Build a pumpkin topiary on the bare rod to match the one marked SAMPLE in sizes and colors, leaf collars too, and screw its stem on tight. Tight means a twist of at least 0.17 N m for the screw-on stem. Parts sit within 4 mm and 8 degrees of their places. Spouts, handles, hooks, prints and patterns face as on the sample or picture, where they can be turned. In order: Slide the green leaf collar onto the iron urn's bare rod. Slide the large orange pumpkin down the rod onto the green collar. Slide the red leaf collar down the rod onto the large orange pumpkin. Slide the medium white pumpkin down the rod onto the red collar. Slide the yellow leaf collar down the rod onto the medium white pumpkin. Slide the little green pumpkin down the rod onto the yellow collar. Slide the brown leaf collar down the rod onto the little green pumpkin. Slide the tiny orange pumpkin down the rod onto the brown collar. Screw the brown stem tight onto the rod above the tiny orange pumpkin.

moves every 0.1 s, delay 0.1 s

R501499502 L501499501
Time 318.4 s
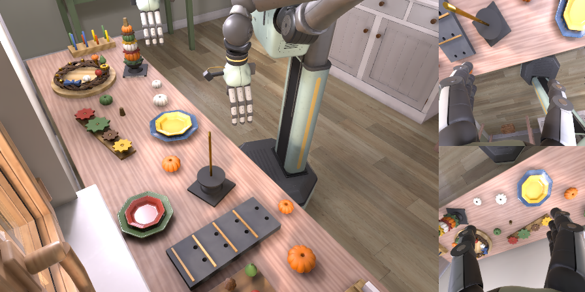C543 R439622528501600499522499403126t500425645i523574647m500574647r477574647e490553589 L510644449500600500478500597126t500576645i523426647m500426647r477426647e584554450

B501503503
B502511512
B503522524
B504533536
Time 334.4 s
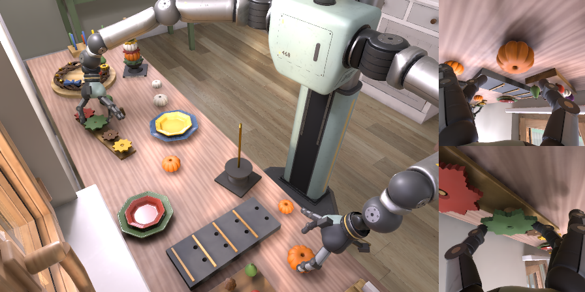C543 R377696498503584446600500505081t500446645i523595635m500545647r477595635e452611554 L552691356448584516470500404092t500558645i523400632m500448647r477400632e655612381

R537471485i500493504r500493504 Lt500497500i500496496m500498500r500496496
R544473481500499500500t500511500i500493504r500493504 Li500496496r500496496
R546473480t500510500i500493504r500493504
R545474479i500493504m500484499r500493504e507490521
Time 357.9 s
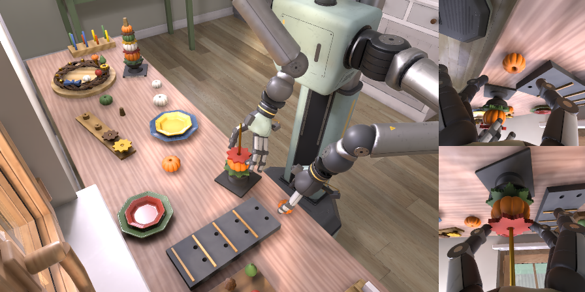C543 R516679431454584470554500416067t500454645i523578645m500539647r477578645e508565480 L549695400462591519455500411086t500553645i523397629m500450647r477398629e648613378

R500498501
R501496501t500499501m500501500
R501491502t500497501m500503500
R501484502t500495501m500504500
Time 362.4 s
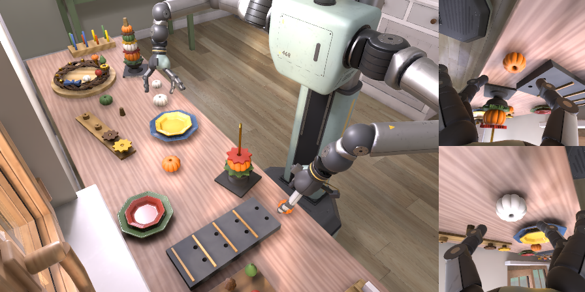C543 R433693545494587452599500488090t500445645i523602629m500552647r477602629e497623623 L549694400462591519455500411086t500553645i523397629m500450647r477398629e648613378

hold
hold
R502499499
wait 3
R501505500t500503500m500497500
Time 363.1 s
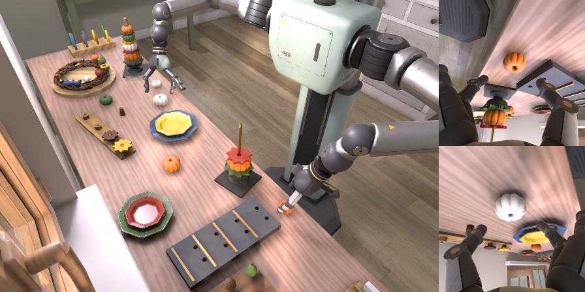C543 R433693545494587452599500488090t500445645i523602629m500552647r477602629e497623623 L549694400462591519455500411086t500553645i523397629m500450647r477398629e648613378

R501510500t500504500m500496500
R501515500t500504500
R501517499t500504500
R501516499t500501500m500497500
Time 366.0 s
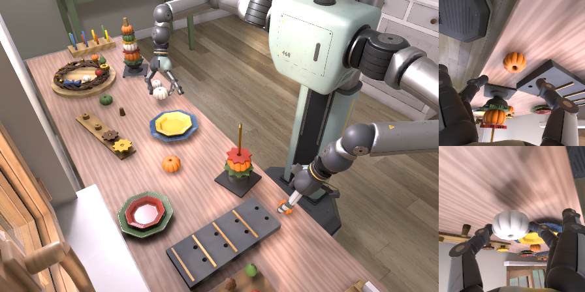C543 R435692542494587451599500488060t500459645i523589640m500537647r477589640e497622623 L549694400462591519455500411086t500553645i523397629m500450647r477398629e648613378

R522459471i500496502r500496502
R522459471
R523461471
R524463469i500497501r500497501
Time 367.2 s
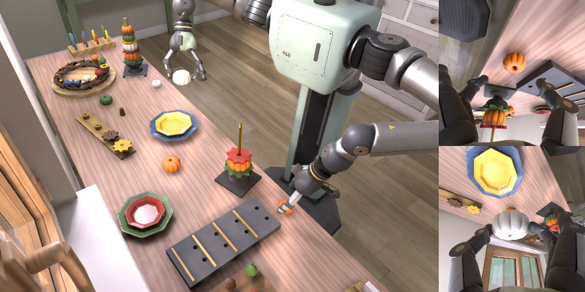C543 R467648498494588452599500488060t500459645i523578645m500537647r477578645e472603603 L549694400462591519455500411086t500553645i523397629m500450647r477398629e648613378

R531481460
R531482459499500500500
R531483458
R531486458e492466447
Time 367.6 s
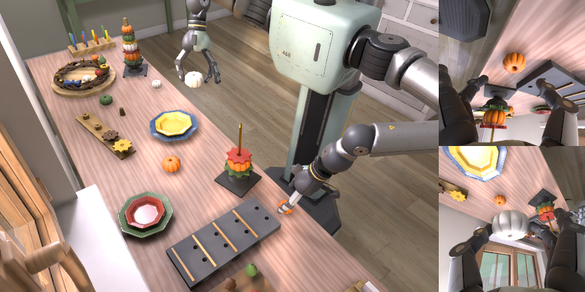C543 R480640480494588453599500487060t500459645i523578645m500537647r477578645e463587584 L549695400462591519455500411086t500553645i523397629m500450647r477398629e648613378

R532488458e496468446
R532491458e500472444
R532494458e504476442
R532496458e507480443
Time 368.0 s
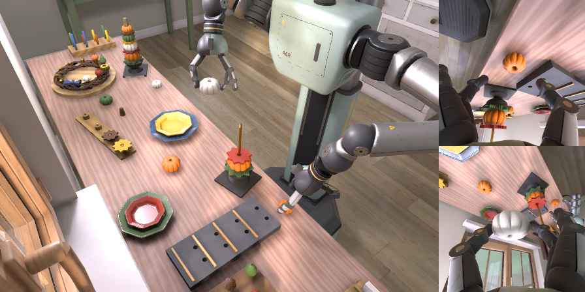C543 R493635461494588453599500487060t500459645i523578645m500537647r477578645e461572559 L549695400462591519455500411086t500553645i523397629m500450647r477398629e648613378

R533499458e511484442
R530501461e513488447
R527503466e513492454
R521503473e512496464
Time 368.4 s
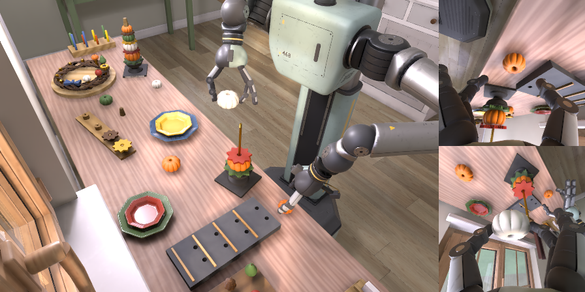C543 R507635442494588453599500487060t500459645i523578645m500537647r477578645e466564534 L549695400462591519455500411086t500553645i523397629m500450647r477398629e648613378

R516503480e509499474
R510502487e506500483
R506501494499499500500
R503500498
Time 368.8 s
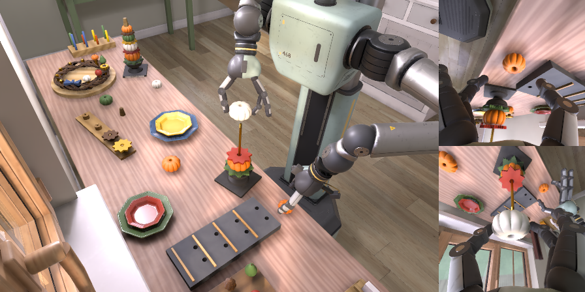C543 R514637432494588453599500487060t500459645i523578645m500537647r477578645e471563521 L549695400462591519455500411086t500553645i523397629m500450647r477398629e648613378

R501499500499500500500
hold
hold
hold
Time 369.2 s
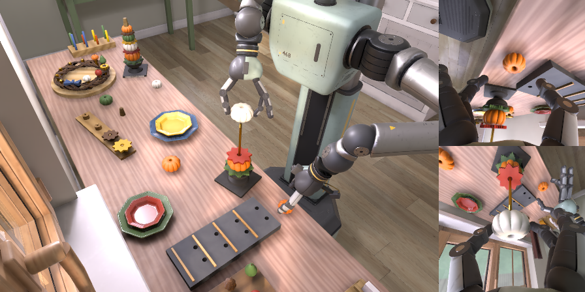C543 R515637431494587452599500488060t500459645i523578645m500537647r477578645e471563520 L549695400462591519455500411086t500553645i523397629m500450647r477398629e648613378

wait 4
R500499502
R500499503
hold
R500499503
hold
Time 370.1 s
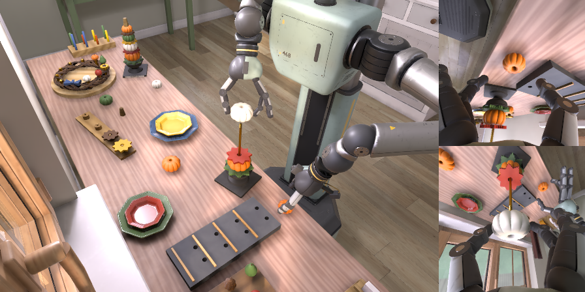C543 R515637431494587452599500488060t500459645i523578645m500537647r477578645e471563521 L549695400462591519455500411086t500553645i523397629m500450647r477398629e648613378

hold
R500504500
R499509500
R499511500
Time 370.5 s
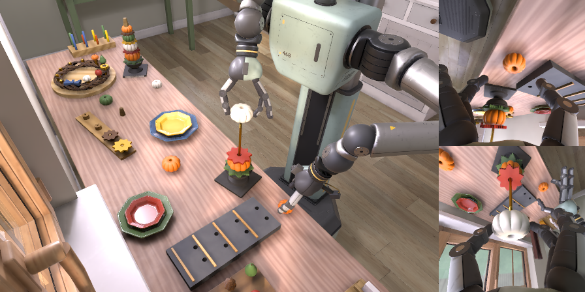C543 R515639431494587452599500488060t500459645i523578645m500537647r477578645e471563520 L549695400462591519455500411086t500553645i523397629m500450647r477398629e648613378

R500509501
R500507501
R500507501
R500511501
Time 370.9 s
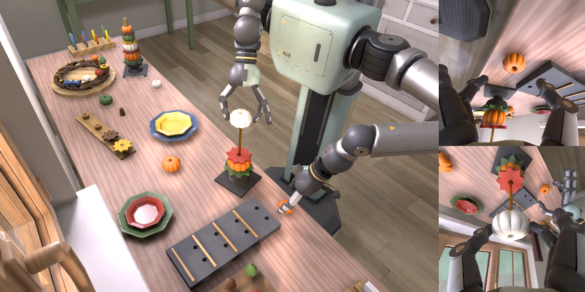C543 R515643431494587452599500488060t500460645i523578645m500537647r477578645e470566519 L549695400462591519455500411086t500553645i523397629m500450647r477398629e648613378

R500516502
R500523502
R500529502e496514490
R500533502e496516489
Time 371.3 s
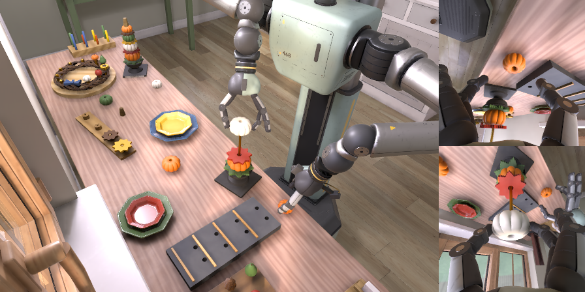C543 R515651431494587452599500488060t500460645i523578645m500537647r477578645e468570516 L549695400462591519455500411086t500553645i523397629m500450647r477398629e648613378

R501533502
R501533502
R500530502
R500524502
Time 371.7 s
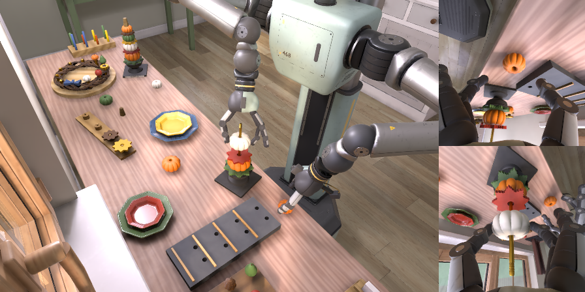C543 R515666431494587452599500487060t500460645i523578645m500537647r477578645e467577511 L549695400462591519455500411086t500553645i523397629m500450647r477398629e648613378

R500517502500499500500
R500510502
R500505502
hold
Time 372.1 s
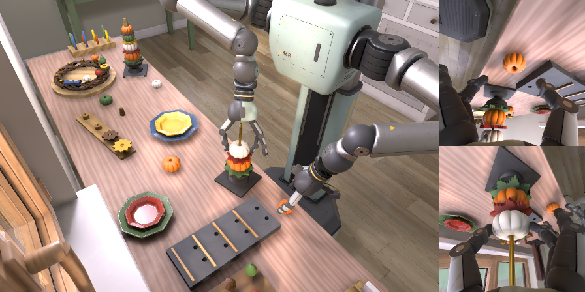C543 R515673431494588452599500488060t500460645i523578645m500537647r477578645e465583509 L549695400462591519455500411086t500553645i523397629m500450647r477398629e648613378

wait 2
Rt500505499m500493499
Rt500501500m500499500
R500498501t500499500m500501500
hold
R500497501t500499500m500501500
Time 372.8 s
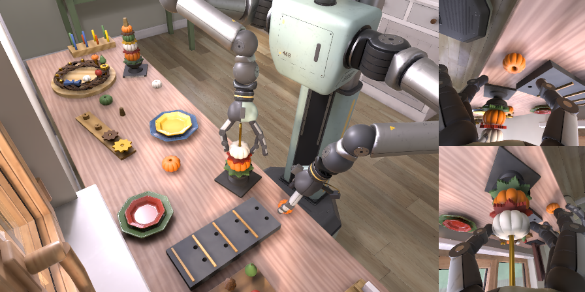C543 R515673431494588452599500488063t500459645i523578645m500539647r477578645e465584509 L549695400462591519455500411086t500553645i523397629m500450647r477398629e648613378

R501497503t500498501
R501496508t500497501m500502500
R501494515
R498491525t500494500i500509495m500504500r500509495e494491519
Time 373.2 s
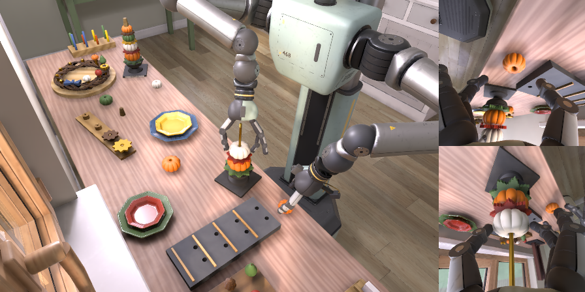C543 R515672432494588452599500488066t500457646i523578645m500540647r477578645e465583510 L549695400462591519455500411086t500553645i523397629m500450647r477398629e648613378

R491491533500498500500t500492500i500517491m500507500r500517491e489492532
R476496533500495500500t500491499i500517490m500508500r500517490
R460503528500492500500t500493499i500513492r500513491
R451509520501491499500i500510492r500510492
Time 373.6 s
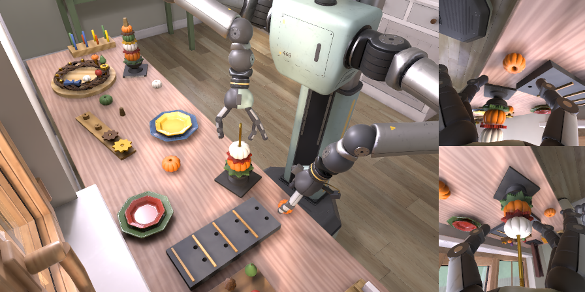C543 R510669444496587452600500492078t500450646i523592638m500546647r477592638e460581524 L549694400462591519455500411086t500553645i523397629m500450647r477398629e648613378

R448511514501491500500
R449512512500490500500t500501500r500505496e493520551
R450511512500490500500t500502500i500504496
R448510512500490500500t500503500i500504496
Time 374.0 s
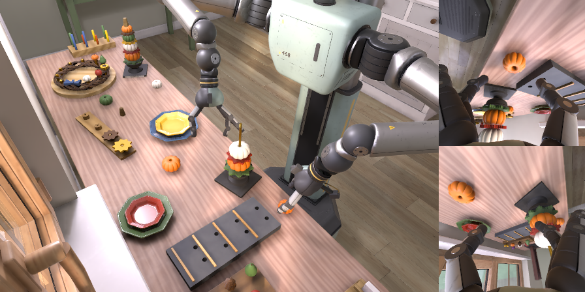C543 R488674451503588452600499506086t500446645i523599632m500549647r477601630e453592550 L549695400462591519455500411086t500553645i523397629m500450647r477398629e648613378

R448510511500490500500
R448511511500490500500
R448511511500490500500
R448510511500491500500e500504505
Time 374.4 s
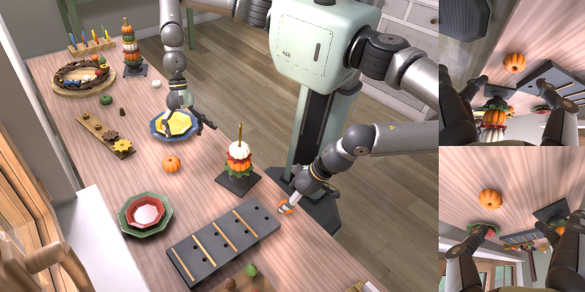C543 R465679455511587453598499521083t500448645i523599632m500549647r477602630e454598563 L549695400462591519455500411086t500553645i523397629m500450647r477398629e648613378

R449510511500491501500e500499497
R448510511500490501500 Le497499498
R449510511500490500500
R448509510500491500500
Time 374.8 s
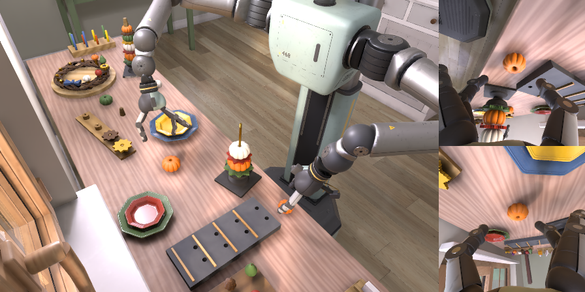C543 R443684461517587454594500535083t500448645i523599632m500549647r477602629e454598563 L549695400462591519455500411086t500553645i523397629m500450647r477398629e648613378

R449511511500491500500
R452509510500491500500
R457508509500492501500
R466507507500495501500
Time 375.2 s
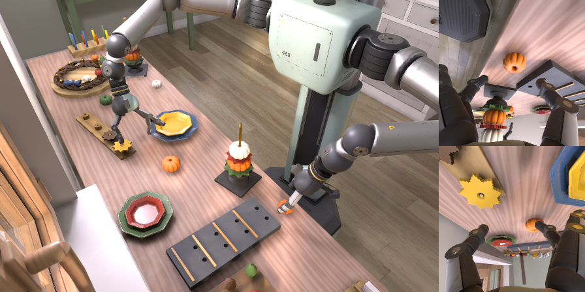C543 R420689465524587457588499548083t500448645i523599632m500549647r477602629e452599552 L549695400462591519455500411086t500553645i523397629m500450647r477398629e648612378

R475504505500497501500
R485502504500498501500
R491500503500498501500
R497500501500499500500
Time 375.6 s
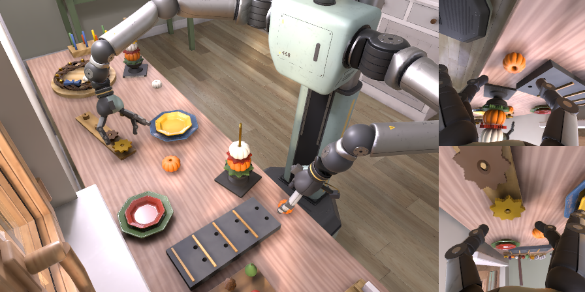C543 R409691468526587459584500554083t500448645i523599632m500549647r477602629e452601541 L549695400462591519455500411086t500553645i523397629m500450647r477398629e648612378

hold
hold
hold
hold
hold
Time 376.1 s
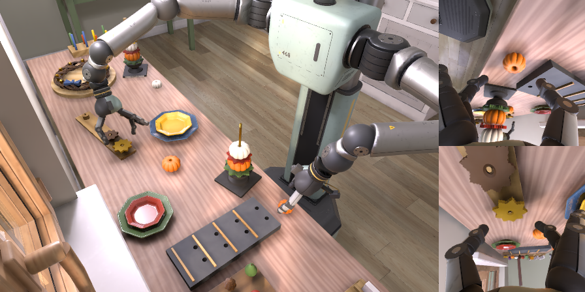C543 R408691468527587459584500554083t500448645i523599632m500549647r477602629e452602539 L549695400462591519455500411086t500553645i523397629m500450647r477398629e648612378

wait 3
R501506499
R501514498
R501519499
R500518500
